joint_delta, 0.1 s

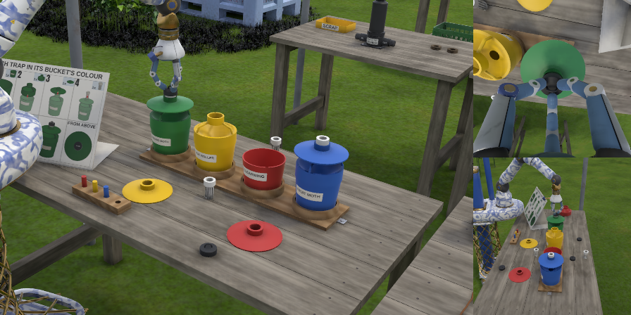R joints 36 35 -7 85 4 60 -98, 454 -340 242, 1 -2 -100, 58 81 -1, 21, tips 0 -20 146, 15 9 143, -15 9 144. Torso joints 582. Base. Camera -1126 -1125 875, 85 30 -44, 35 -93 4

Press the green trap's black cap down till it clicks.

R499504500501499500501495t500501499i500500501m500499501 T499 B500500500
